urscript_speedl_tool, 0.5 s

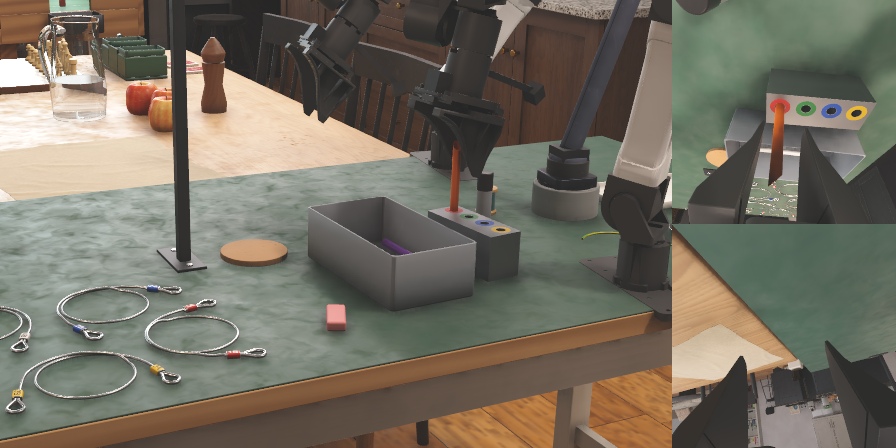R -24 397 1819, -58 78 -25, 32 -6 -95, 75. L 185 385 1446, -23 96 -15, 45 -3 -89, 36. Camera 505, 1 31 95, 100 -2 0

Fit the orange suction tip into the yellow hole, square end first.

speedl(in_tool([0.000, 0.000, 0.000, 0.00, 0.00, 0.00]), a=5) # right
rq_move(0) # right
speedl(in_tool([-0.028, -0.009, 0.046, 0.06, -0.03, 0.01]), a=5) # left
rq_move(131) # left
